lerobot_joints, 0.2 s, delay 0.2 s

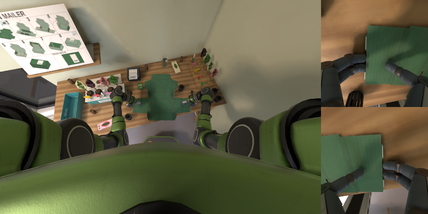R joints 17 4 78 43 -97 72, 460 -250 1, 0 9 -100, 1 -100 -9, 38, tips 0 -31 129, 12 25 129, -12 24 129. L joints 15 2 81 44 -95 75, 454 229 1, 0 -9 -100, 1 -100 9, 38, tips 0 31 129, 12 -24 129, -12 -24 129. Torso joints 710. Base. Head 0 69. Camera 89 0 910, 36 0 -93, 0 -100 0
{"right_j1.pos": 17.5, "right_j2.pos": 3.9, "right_j3.pos": 78.4, "right_j4.pos": 42.9, "right_j5.pos": -97.0, "right_j6.pos": 71.7, "right_grip.pos": 30, "right_thumb_x.pos": 0.0, "right_thumb_y.pos": -30.5, "right_thumb_z.pos": 129.0, "right_index_x.pos": 11.5, "right_index_y.pos": 24.6, "right_index_z.pos": 129.0, "right_middle_x.pos": -11.5, "right_middle_y.pos": 24.3, "right_middle_z.pos": 129.1, "left_j1.pos": 14.9, "left_j2.pos": 1.8, "left_j3.pos": 80.9, "left_j4.pos": 43.7, "left_j5.pos": -94.8, "left_j6.pos": 74.6, "left_grip.pos": 30, "left_thumb_x.pos": 0.0, "left_thumb_y.pos": 30.9, "left_thumb_z.pos": 129.0, "left_index_x.pos": 11.5, "left_index_y.pos": -24.4, "left_index_z.pos": 129.1, "left_middle_x.pos": -11.5, "left_middle_y.pos": -24.5, "left_middle_z.pos": 129.1, "t1.pos": 710.3, "forward.pos": 0.0, "left.pos": 0.0, "turn_left.pos": 0.0, "pan.pos": -0.1, "tilt.pos": 68.7}

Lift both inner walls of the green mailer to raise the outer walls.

{"right_j1.pos": 17.4, "right_j2.pos": 3.6, "right_j3.pos": 80.0, "right_j4.pos": 42.8, "right_j5.pos": -97.8, "right_j6.pos": 72.6, "right_grip.pos": 35, "right_thumb_x.pos": 0.0, "right_thumb_y.pos": -31.5, "right_thumb_z.pos": 130.0, "right_index_x.pos": 11.5, "right_index_y.pos": 29.1, "right_index_z.pos": 130.4, "right_middle_x.pos": -11.5, "right_middle_y.pos": 29.6, "right_middle_z.pos": 130.4, "left_j1.pos": 14.7, "left_j2.pos": 1.7, "left_j3.pos": 82.1, "left_j4.pos": 43.7, "left_j5.pos": -95.4, "left_j6.pos": 75.5, "left_grip.pos": 35, "left_thumb_x.pos": 0.0, "left_thumb_y.pos": 31.2, "left_thumb_z.pos": 129.2, "left_index_x.pos": 11.5, "left_index_y.pos": -30.1, "left_index_z.pos": 130.5, "left_middle_x.pos": -11.5, "left_middle_y.pos": -30.2, "left_middle_z.pos": 130.5, "t1.pos": 710.3, "forward.pos": -0.1, "left.pos": 0.0, "turn_left.pos": 0.0, "pan.pos": -0.1, "tilt.pos": 68.7}
